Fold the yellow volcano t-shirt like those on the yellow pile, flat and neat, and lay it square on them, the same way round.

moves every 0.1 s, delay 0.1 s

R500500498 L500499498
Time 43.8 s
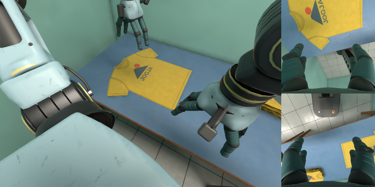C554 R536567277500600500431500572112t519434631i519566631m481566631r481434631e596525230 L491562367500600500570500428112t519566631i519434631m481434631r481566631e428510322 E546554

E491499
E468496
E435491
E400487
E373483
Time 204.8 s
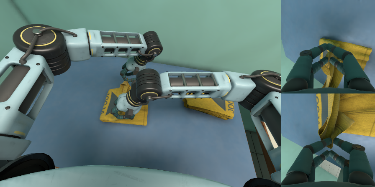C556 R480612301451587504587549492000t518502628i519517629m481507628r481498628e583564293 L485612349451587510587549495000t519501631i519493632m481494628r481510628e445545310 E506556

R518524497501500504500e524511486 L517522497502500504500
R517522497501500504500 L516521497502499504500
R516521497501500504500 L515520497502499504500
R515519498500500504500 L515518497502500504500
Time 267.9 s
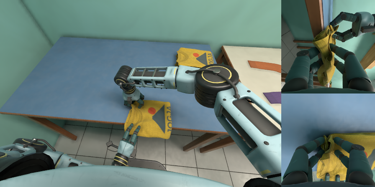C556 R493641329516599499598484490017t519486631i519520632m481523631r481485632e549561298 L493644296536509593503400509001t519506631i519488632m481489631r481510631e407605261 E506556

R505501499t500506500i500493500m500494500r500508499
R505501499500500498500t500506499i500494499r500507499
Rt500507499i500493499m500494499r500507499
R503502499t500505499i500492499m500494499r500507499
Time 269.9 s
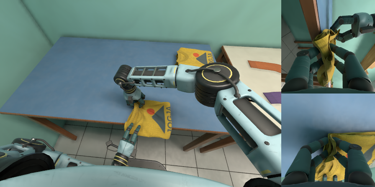C556 R495639329521598499597479491003t518495630i519515631m481516631r481496630e549560298 L493641296536511593507401509001t519505631i519488632m481489631r481510631e406604261 E506556

R504488500500500498500 L503487499500500506500t499472481i500541470m500537473r500461471
R505486499500500498500 L503486499500500506500t499477486i500534478m500531481r500467479
R505485500500500498500 L504485499499500506500t499482491i500527486m500523488r500475487
R506484501500500498500 L504484500499500507500i500526486e499498505
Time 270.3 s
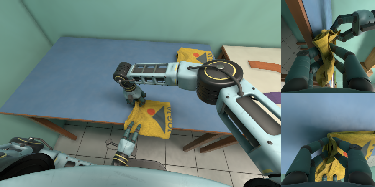C556 R496635329523597499597477491003t518495630i519515631m481516631r481496630e549557298 L494637296535514593513401509001t519506632i519488632m481489631r481511632e405603261 E506556

R507483502500500498500 L505484501499500509500m500523488e501499506
R508483503 L505483502500499510500i500527486
R509482504500500499500 L507483503500499512500
R510482505500500499500 L508482505500499512500
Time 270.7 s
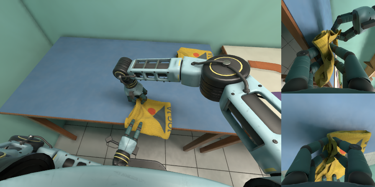C556 R498629330524597499597476491003t518495630i519515631m481516631r481496630e551554299 L495632297533518593524403511001t519506632i519488632m481489631r481511632e405603263 E506556

R511482507500500498500 L509482507499499512500
R512482509 L510483508499500512500
R513482510 L511484509499500512500
R513483510499500499500 L511484510500500511500
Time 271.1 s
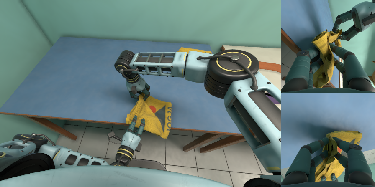C556 R501624332526597499596474491003t518495630i519515631m481516631r481496630e553552299 L497627300530523593535407512001t519506632i519488632m481489631r481511632e407603264 E506556

R513484510 L511485510500499510500
R512485510500500499500 L510486510500499509500
R511487510 L510488509499499509500
R510488509500500499500 L509489508499500508500
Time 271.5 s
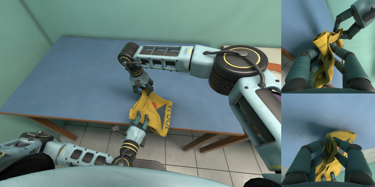C556 R505619336527596498596473491003t518495630i519515631m481517631r481496630e555549300 L501622304526527593546412513001t519506632i519488632m481489631r481511632e412605267 E506556

R510489508500500499500 L508491506499500507500
R508491506 L506492505500500505500
L504495503
R503497501
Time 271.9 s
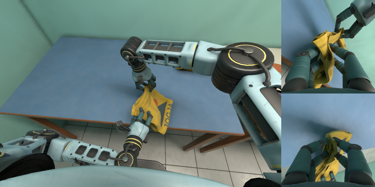C556 R508616339527596498596473491003t518495630i519515631m481517631r481496630e556547300 L503619306524529593552415514001t519505632i519488632m481489631r481511632e415606269 E506556

Lt499480488i500531482m500527484r500471482
Lt499477485i500535477m500532480r500467478
Lt499474483i500539473m500535476r500463474
Lt499472481i500542469m500539472r500460470
Lt499470479i500543466m500540469r500459467
Lt499469478i500545464m500541467r500457465
hold
Lt499468477i500546462m500542465r500456463
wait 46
R502497501 L502497500500500501500
R504494502 L503494502
R505491504 L505492504500501502500
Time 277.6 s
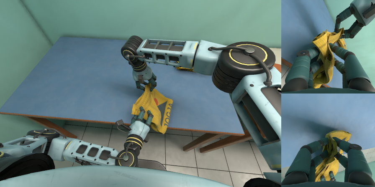C556 R508615339527596498596472491003t518495630i519515631m481517631r481496630e556547300 L503619306524529593552416513001t520505631i519488632m481489631r481510631e416606269 E506556

R506490505500500501500 L505490505500501502500
R507489505 L506490505500501503500
R509488506500501501500 L506489505500501503500
R510487506501501501500 L508487506501501503500
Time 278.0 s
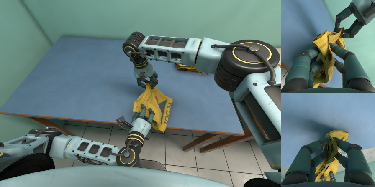C556 R510612341527596498596473491003t518495630i519515631m481517631r481496630e558545299 L505616308524530592554417513001t520505631i519488632m481489631r481510631e417606271 E506556

R511486507 L509486507501501503500
R511485507501501501500 L510485507501502503500
R513483508500501502500 L510484507500502503500
R514482508 L511483508500502503500
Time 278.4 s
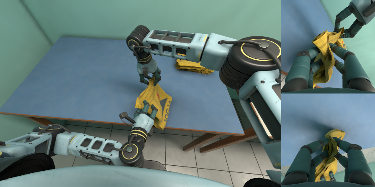C556 R513608344526597498596474489003t518495630i519515631m481516631r481496630e561543299 L508612311525530592557419512001t520505631i519488632m481489631r481510631e420606273 E506556

R514482508500500502500 L512483508500502504500
R516482508500501502500 L513482508501502504500
R516481508 L514481508501502504500
R518480508500501502500 L515480507500502504500
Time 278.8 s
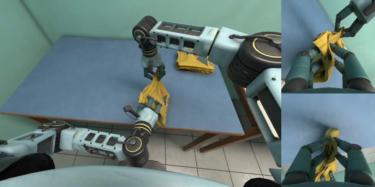C556 R517603346523597498597477489003t518495630i519515631m481516631r481496630e563541299 L511607314525531591560421511001t520505631i519488632m481489631r481510631e424605276 E506556

R518479507 L516480507500502504500
R520479507501501502500 L517479507501503504500
R521478507501501502500 L517479507501503504500
R522478507501501502500 L518478507501504504500
